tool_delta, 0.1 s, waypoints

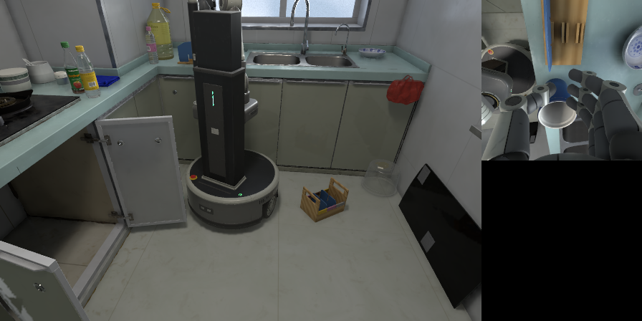R -211 230 1949, 3 99 10, 21 -10 97, 20, tips 0 -23 176, 30 20 178, 0 20 178, -30 20 178. Base. Camera 1253, 0 54 84, 100 0 0

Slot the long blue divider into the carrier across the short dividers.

R528493504499500503499t500500500i500499500m500500500r500500500
